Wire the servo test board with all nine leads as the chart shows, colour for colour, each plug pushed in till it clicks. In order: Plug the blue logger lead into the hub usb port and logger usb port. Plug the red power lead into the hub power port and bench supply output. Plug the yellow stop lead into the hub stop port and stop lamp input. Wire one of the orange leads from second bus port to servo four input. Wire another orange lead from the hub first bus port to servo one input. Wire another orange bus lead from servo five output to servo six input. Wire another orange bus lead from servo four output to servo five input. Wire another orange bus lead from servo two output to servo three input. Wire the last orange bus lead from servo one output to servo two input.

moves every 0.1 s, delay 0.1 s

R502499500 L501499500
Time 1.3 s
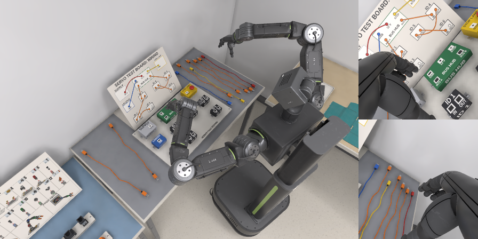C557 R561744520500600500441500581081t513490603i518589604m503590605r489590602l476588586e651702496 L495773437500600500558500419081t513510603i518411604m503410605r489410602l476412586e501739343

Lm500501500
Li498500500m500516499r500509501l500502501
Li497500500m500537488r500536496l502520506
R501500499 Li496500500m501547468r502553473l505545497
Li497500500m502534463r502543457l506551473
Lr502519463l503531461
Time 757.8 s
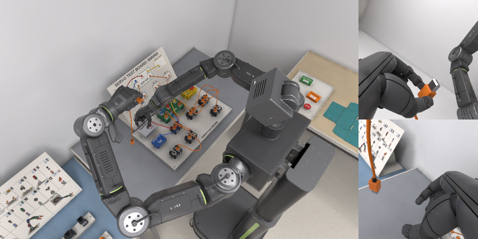C557 R454761410491591459403500522022t512515604i512563605m505536562r492534555l482533550e549703452 L465671381525574563441563450006t516475604i516451606m505462553r491464547l482465543e465698292

hold
hold
hold
hold
hold
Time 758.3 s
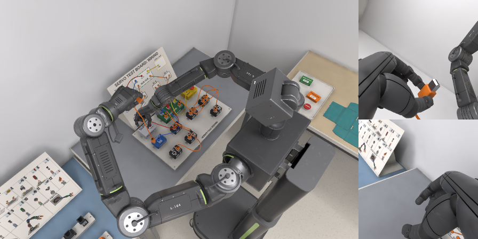C557 R454761410491591459403500522022t512515604i512563605m505536562r492534555l482533550e549703452 L465671381525574563441563450006t516475604i516451606m505462553r491464547l482465543e465698292

hold
hold
hold
hold
hold
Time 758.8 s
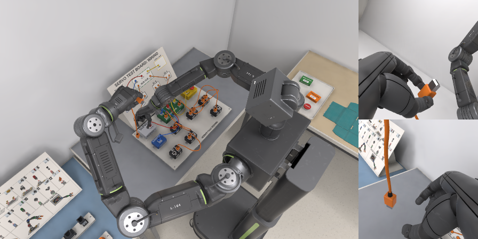C557 R454761410491591459403500522022t512515604i512563605m505536562r492534555l482533550e549703452 L465671381525574563441563450006t516475604i516451606m505462553r491464547l482465543e465698292

hold
hold
hold
hold
hold
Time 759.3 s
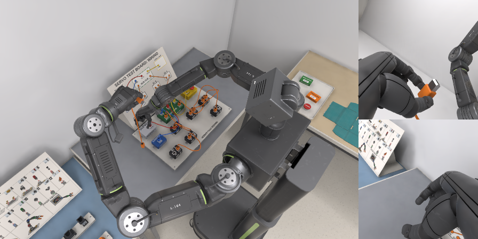C557 R454761410491591459403500522022t512515604i512563605m505536562r492534555l482533550e549703452 L465671381525574563441563450006t516475604i516451606m505462553r491464547l482465543e465698292

hold
hold
hold
hold
hold
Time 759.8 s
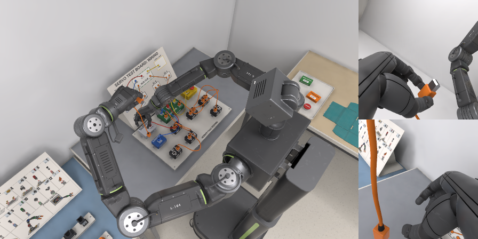C557 R454761410491591459403500522022t512515604i512563605m505536562r492534555l482533550e549703452 L465671381525574563441563450006t516475604i516451606m505462553r491464547l482465543e465698292

hold
hold
hold
hold
hold
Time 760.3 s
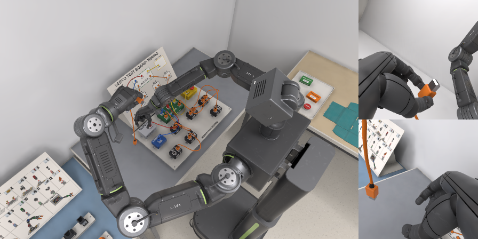C557 R454761410491591459403500522022t512515604i512563605m505536562r492534555l482533550e549703452 L465671381525574563441563450006t516475604i516451606m505462553r491464547l482465543e465698292

hold
hold
hold
hold
hold
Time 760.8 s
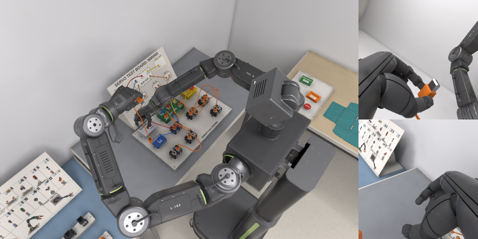C557 R454761410491591459403500522022t512515604i512563605m505536562r492534555l482533550e549703452 L465671381525574563441563450006t516475604i516451606m505462553r491464547l482465543e465698292

hold
hold
hold
hold
hold
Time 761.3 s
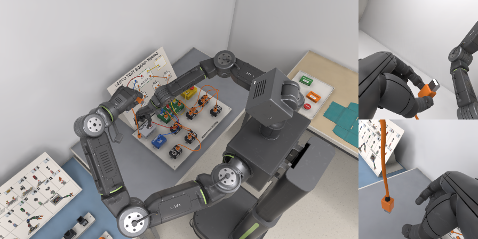C557 R454761410491591459403500522022t512515604i512563605m505536562r492534555l482533550e549703452 L465671381525574563441563450006t516475604i516451606m505462553r491464547l482465543e465698292

hold
hold
hold
hold
hold
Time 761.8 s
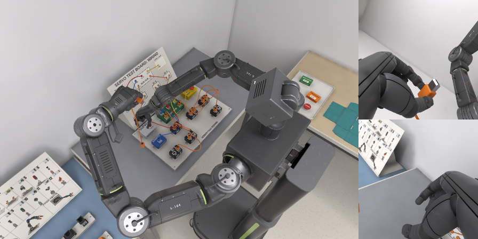C557 R454761410491591459403500522022t512515604i512563605m505536562r492534555l482533550e549703452 L465671381525574563441563450006t516475604i516451606m505462553r491464547l482465543e465698292

hold
hold
hold
hold
hold
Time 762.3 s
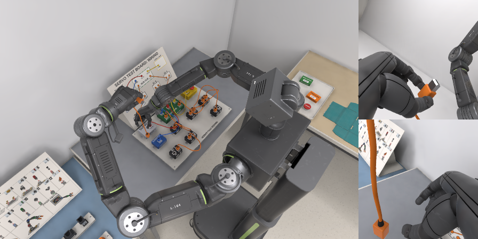C557 R454761410491591459403500522022t512515604i512563605m505536562r492534555l482533550e549703452 L465671381525574563441563450006t516475604i516451606m505462553r491464547l482465543e465698292

hold
hold
hold
hold
hold
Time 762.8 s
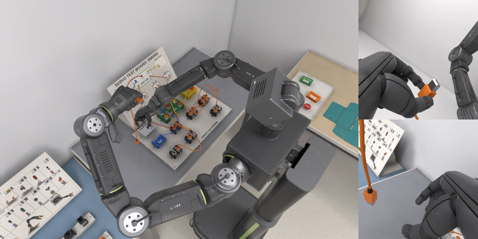C557 R454761410491591459403500522022t512515604i512563605m505536562r492534555l482533550e549703452 L465671381525574563441563450006t516475604i516451606m505462553r491464547l482465543e465698292

hold
hold
hold
hold
hold
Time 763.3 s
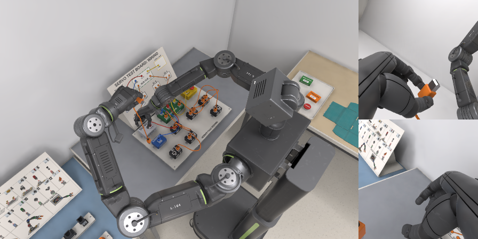C557 R454761410491591459403500522022t512515604i512563605m505536562r492534555l482533550e549703452 L465671381525574563441563450006t516475604i516451606m505462553r491464547l482465543e465698292

hold
hold
hold
hold
hold
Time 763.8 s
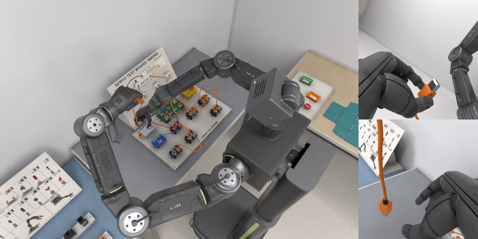C557 R454761410491591459403500522022t512515604i512563605m505536562r492534555l482533550e549703452 L465671381525574563441563450006t516475604i516451606m505462553r491464547l482465543e465698292

hold
hold
hold
hold
hold
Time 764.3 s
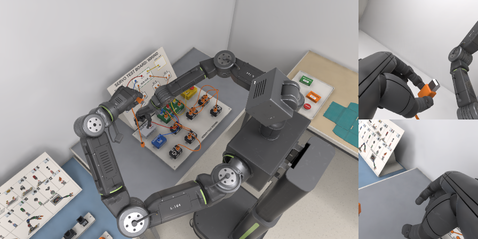C557 R454761410491591459403500522022t512515604i512563605m505536562r492534555l482533550e549703452 L465671381525574563441563450006t516475604i516451606m505462553r491464547l482465543e465698292

hold
hold
hold
hold
hold
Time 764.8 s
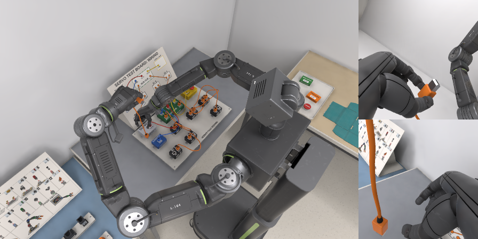C557 R454761410491591459403500522022t512515604i512563605m505536562r492534555l482533550e549703452 L465671381525574563441563450006t516475604i516451606m505462553r491464547l482465543e465698292

hold
hold
hold
hold
hold
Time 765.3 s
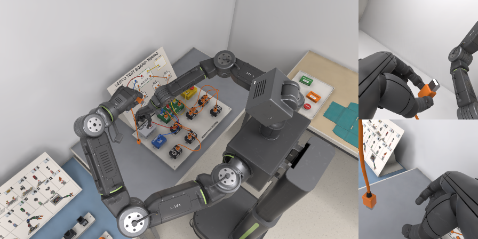C557 R454761410491591459403500522022t512515604i512563605m505536562r492534555l482533550e549703452 L465671381525574563441563450006t516475604i516451606m505462553r491464547l482465543e465698292

hold
hold
hold
hold
hold
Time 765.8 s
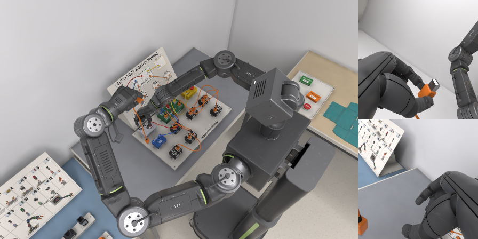C557 R454761410491591459403500522022t512515604i512563605m505536562r492534555l482533550e549703452 L465671381525574563441563450006t516475604i516451606m505462553r491464547l482465543e465698292

hold
hold
hold
hold
hold
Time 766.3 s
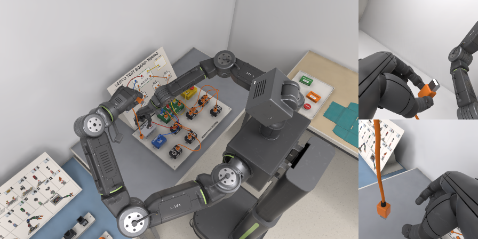C557 R454761410491591459403500522022t512515604i512563605m505536562r492534555l482533550e549703452 L465671381525574563441563450006t516475604i516451606m505462553r491464547l482465543e465698292

hold
hold
hold
hold
hold
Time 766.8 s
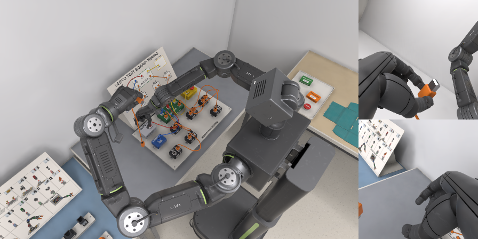C557 R454761410491591459403500522022t512515604i512563605m505536562r492534555l482533550e549703452 L465671381525574563441563450006t516475604i516451606m505462553r491464547l482465543e465698292

hold
hold
hold
hold
hold
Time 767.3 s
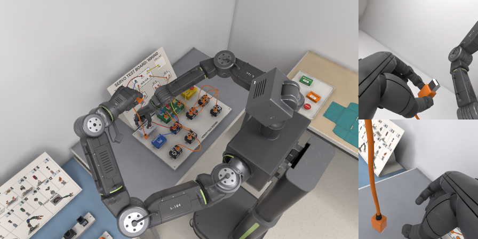C557 R454761410491591459403500522022t512515604i512563605m505536562r492534555l482533550e549703452 L465671381525574563441563450006t516475604i516451606m505462553r491464547l482465543e465698292

hold
hold
hold
hold
hold
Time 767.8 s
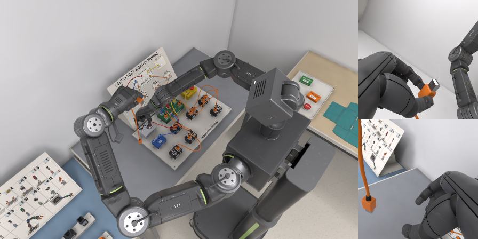C557 R454761410491591459403500522022t512515604i512563605m505536562r492534555l482533550e549703452 L465671381525574563441563450006t516475604i516451606m505462553r491464547l482465543e465698292

hold
hold
hold
hold
hold
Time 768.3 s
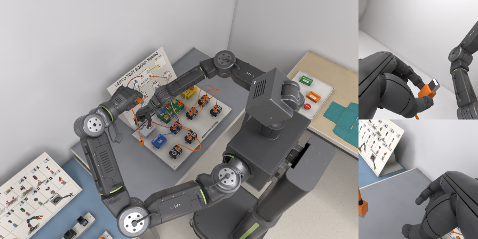C557 R454761410491591459403500522022t512515604i512563605m505536562r492534555l482533550e549703452 L465671381525574563441563450006t516475604i516451606m505462553r491464547l482465543e465698292

hold
hold
hold
hold
hold
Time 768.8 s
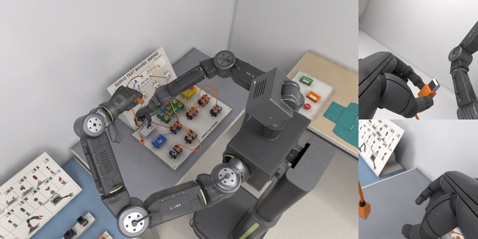C557 R454761410491591459403500522022t512515604i512563605m505536562r492534555l482533550e549703452 L465671381525574563441563450006t516475604i516451606m505462553r491464547l482465543e465698292

hold
hold
hold
hold
hold
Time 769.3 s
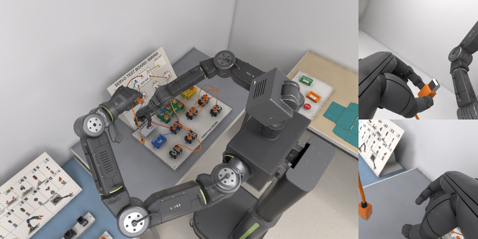C557 R454761410491591459403500522022t512515604i512563605m505536562r492534555l482533550e549703452 L465671381525574563441563450006t516475604i516451606m505462553r491464547l482465543e465698292

hold
hold
hold
hold
hold
R503501495500501500500
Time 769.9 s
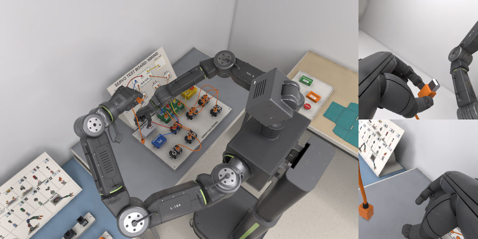C557 R454761410491591459403500522022t512515604i512563605m505536562r492534555l482533550e549703452 L465671381525574563441563450006t516475604i516451606m505462553r491464547l482465543e465698292

R505502489500503500500t500509499i501491499r500500499
R508504479499504499500t500502500i500498500r500499500
R509506472499506498500t501509499i501491499r500500499 L502499500
R508506468499506498500t500497501i500503501r500500501
R505505469499505498500
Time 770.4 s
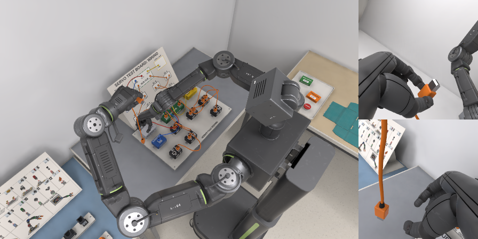C557 R456763404490590459404502527012t513522604i513557605m506536562r492534555l482533550e548702451 L465671381525574563441563450006t516475604i516451606m505462553r491464547l482465543e465698292

R501503472e488499484
R498501477e489500485
R498499482e491503488
R499499487e494506492
R500499493e496506495
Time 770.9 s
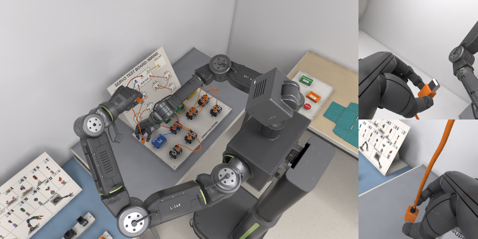C557 R455764394490590458405504530019t512517605i513561606m506536562r492534556l482533550e543702445 L464671381525574563441563450006t516475604i516451606m505462553r491464547l482465543e465698292

Re497506497
hold
hold
hold
hold
hold
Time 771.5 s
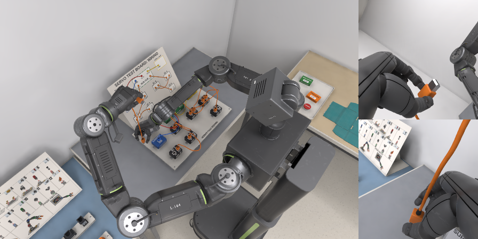C557 R455764393490590458405504530019t512517605i513561606m506536562r492534556l482533550e543704444 L465671381525574563441563450006t516475604i516451606m505462553r491464547l482465543e465698292

hold
R503499501
R503499502
R504499503
R503498504
R503499503
hold
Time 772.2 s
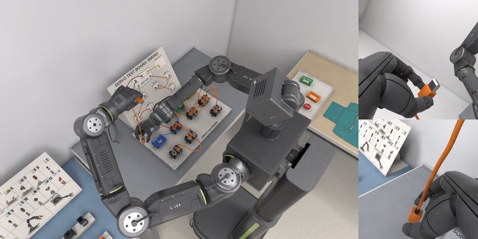C557 R455764393490590458405504530019t512517605i513561606m506536562r492534556l482533550e543704445 L465671381525574563441563450006t516475604i516451606m505462553r491464547l482465543e465698292

hold
R502499500
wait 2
Rt500507500i500494500
hold
Rt500507500i500493500
Rt500505500i500493500
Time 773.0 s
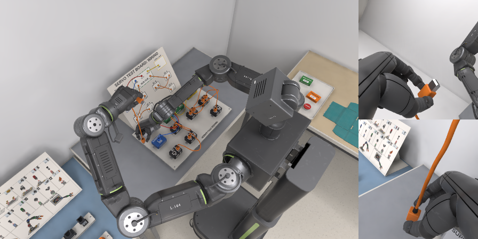C557 R455764394490590458405504530012t512522605i513557606m506536562r492534556l482533550e544704446 L465671381525574563441563450006t516475604i516451606m505462553r491464547l482465543e465698292

Rt500505500i500493500
Rt500505500i501493500
Rt500506500i501493500
Rt500504498i501494498
Rt501509497i502490496m500500499r500500498l501500499
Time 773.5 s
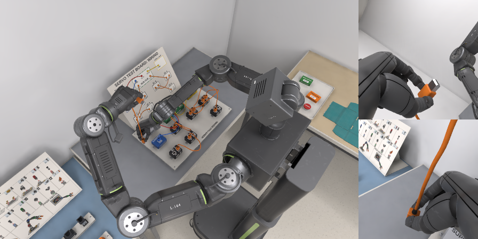C557 R455764394490590458405504530003t512527605i513550607m506536562r492534556l482533550e544704446 L465671381525574563441563450006t516475604i516451606m505462553r491464547l482465543e465698292

Rt502514494i503486493m500500497l501500498
Rt502515494r500500497
Rt502515495i502486495m500500497l500500498
Ri501486495m500500497r500500498l500500498
Rr500500498
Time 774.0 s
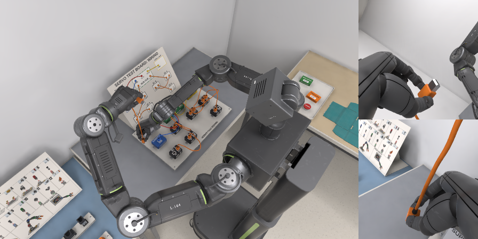C557 R455764394490590458405504530001t513528604i515549606m506536559r492534553l482533548e544704446 L465671381525574563441563450006t516475604i516451606m505462553r491464547l482465543e465698292

Rm500500497r500500498l501500498
hold
Ri501485494m500500498r500500498l500500498
hold
R504494504501500501500t503514495m500501498r500501498 L503504500
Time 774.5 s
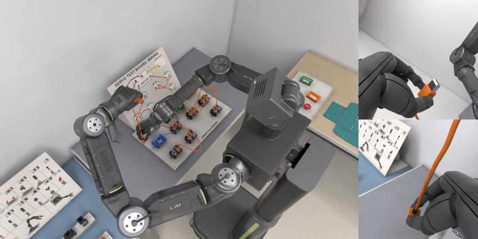C557 R455764394490590458405504530002t512528604i514549606m506536555r492534550l483533545e544704446 L465671381525574563441563450006t516475604i516451606m505462553r491464547l482465543e465698292

R506488509502501502500 L504510499498499502500
R510477518503502504500 L506523497497499504500
R514466527504503507500r500501499l500501499e520479522 L508534496495498506500
R518456534504503509500e527473527 L509544495493498507500e510508479
R521451539505504510500 L510550494492498508500
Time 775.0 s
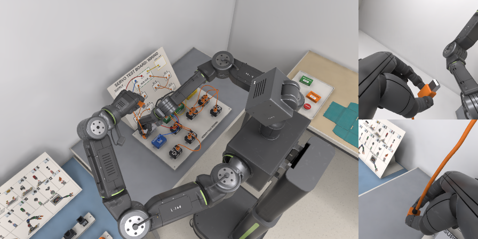C557 R457758399486591461405499532002t514528604i513549606m506537553r492535548l482533544e547700450 L465677380522576561440560447006t516475604i516451606m505462553r491464547l482465543e467700289

R522448540505504510500 L511553494492498508500
R522448541506504510500r499501499l500501499 L511554493492498509500
R521447541506504510500e538474523 L511553495492497509500
R521448541506504510500e539474520 L512552499492497509500
R520446539506505511500 L515548508492498509500
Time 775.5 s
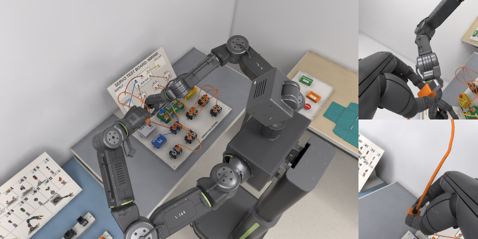C557 R465738415471591469409483537002t514528604i513549606m506537553r491536547l482535543e562689461 L469699377511584553436547440006t516475604i516451606m505462553r491464547l482465543e472703280

R520445536507505512500 L519543518492498508500
R518441530508506514500 L522538527492498508500
R516438523509507516500t501514496e529481507 L524535534492497509500
R515436517510507517500e525481504 L525534537492497509500
R514434513510508518500e522481501 L526532539492497509500
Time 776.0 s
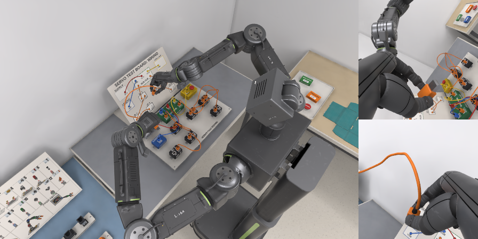C557 R471715429453586481416464541002t514528604i513549606m506537553r491536547l482535542e576681467 L475717384499590543433532433006t516475604i516451606m505462553r491464547l482465543e470705282

R514434512510508518500e520483500 L527532539493497509500e480500541
R514434512510508519500e518484499 L527532540493498509500
R514434512510508519500e517485499 L527533540493498509500
R514434512511508519500e515486498 L527533540492497509500
R513436512510508519500e512487497 L526532539493497509500
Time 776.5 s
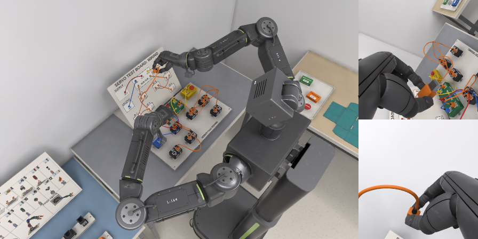C557 R476688435432573499433438542002t514528605i513549606m506537553r491536547l482535542e585673467 L484731400487593533432516428006t516475604i516451606m505462553r491464547l482465543e463706298

R512438511510508518500e510488497 L525530537493497508500
R510449508508506515500t500514495e507491497 L521525531495498507500
R508461506506505512500e505494498 L516519523496498506500
R506476503504503508500 L510511514
hold
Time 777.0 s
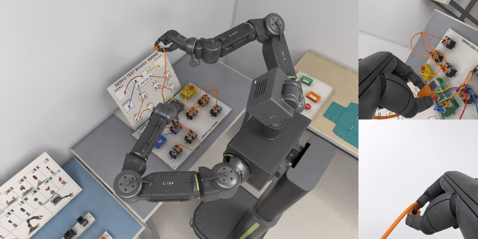C557 R479665440418555515453420538002t513528605i513548606m506537553r491536547l482535542e589668466 L493743413476594524434502425006t516475604i516451606m505462553r491464547l482465543e459706318

R502495500
hold
L501500499
hold
hold
hold
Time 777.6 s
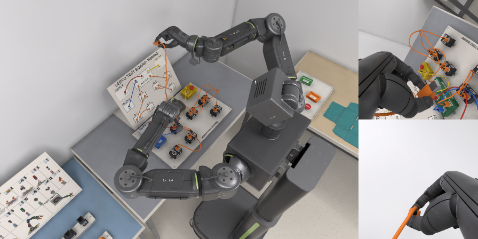C557 R480662440416552517457418537002t512528605i513548605m506537553r491536547l482535542e590668466 L494744415474594523434500424006t516475604i516451606m505462553r491464547l482465543e459706321

L500500499
hold
Rt503515495i502486495
L501499499
hold
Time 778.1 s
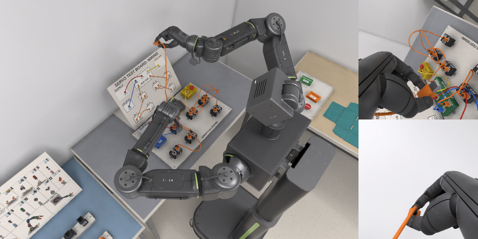C557 R480662440416552517457418537002t512528605i513548606m506537553r491536547l482535542e590668466 L494745415474594523434500424006t516475604i516451606m505462553r491464547l482465543e459706321

hold
hold
Lt501487496i500516493
Lt500496499i499505498
Lt500501500i500499500
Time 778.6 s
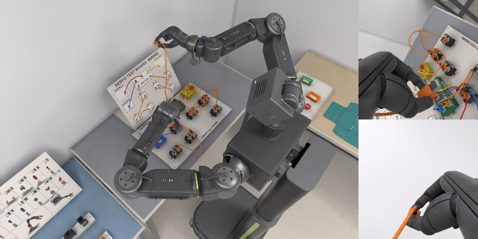C557 R480662440416552517457418537002t512528605i513548606m506537553r491536547l482535542e590668466 L494744415474594523434500424006t516475604i516451606m505462553r491464547l482465543e459706321

Lt500501500i501498500
Lt500501500i501498500
Lt500502500i500498500
Lt500505500i500494500m500500501r500501501l500501501
Lt499509500i499489500m500501505r500500503l500500502
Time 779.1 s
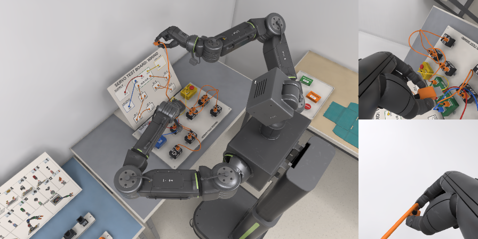C557 R480662440416552517457418537002t512528605i513548606m506537553r491536547l482535542e590668466 L494744415474594523434500424011t516478604i516447606m505462553r491464547l482465543e459706321

Lt498507500i498491500m500502506r500501504l500501503
Lt497503500i497494500m500501506r500501502
Lm500500505r500502504l501502504
Lt499500500
hold
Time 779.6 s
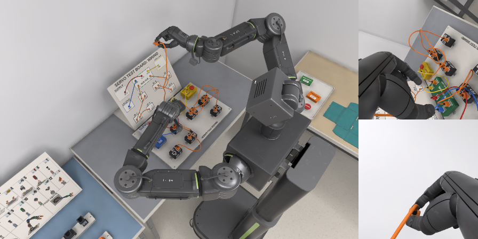C557 R480662440416552517457418537002t512528605i513548606m506537553r491536547l482535542e590668466 L494744415474594523434500424022t513485604i513437606m505464561r491466553l482467548e459706321

Rt504515495 Lr500500502l500500502
L500499498499499499500
L497495495499497498500
L494490492499493496500
L489485489500489493500
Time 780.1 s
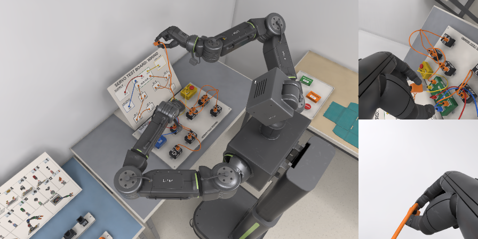C557 R480662440416552517457418537002t514528605i513548606m506537553r491536547l482535542e590668466 L493744414475594522436501423022t513485604i513436606m505464562r491466555l482467550e459706320

L486483488499485490500
L483487492499482487500
L481492497499480486500
Rt501515495 L481498501499479486500
L481500504499479487500
